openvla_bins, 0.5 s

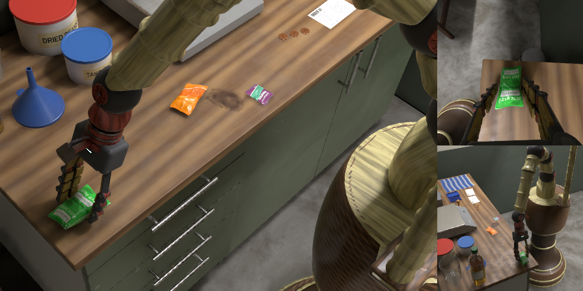R -265 109 1161, -35 73 58, -75 -59 29, 60. Camera 1032, 6 -62 -78

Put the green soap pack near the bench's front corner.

128 132 132 128 127 126 163
